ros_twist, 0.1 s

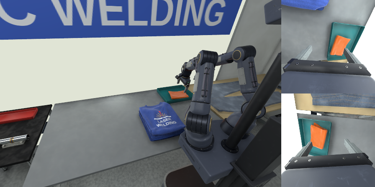R 578 -252 1042, 27 0 -96, -95 -18 -27, 110. L 546 -35 1043, 25 -10 -96, 97 3 24, 109. Base. Camera -304 653 1614, 80 -28 -54, -31 -95 3

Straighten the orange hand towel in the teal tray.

finished: true
